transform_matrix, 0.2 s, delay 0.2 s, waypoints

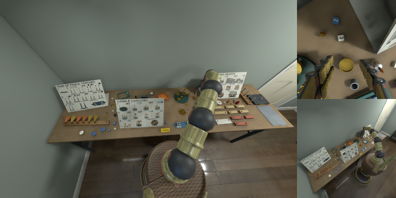R 531 -646 76, 1 0 -100, -70 -71 0, 60. Base. Camera 49 154 938, 57 -22 -79, -36 -93 0
matrix: 0.711 -0.703 0.005 0.531 -0.703 -0.711 -0.002 -0.646 0.005 -0.002 -1.000 0.076; gripper: 0.060
base: 0.000 0.000 0.000

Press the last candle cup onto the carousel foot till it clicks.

matrix: 0.714 -0.700 0.004 0.519 -0.700 -0.714 -0.001 -0.632 0.004 -0.002 -1.000 0.051
base: 0.001 0.000 0.000
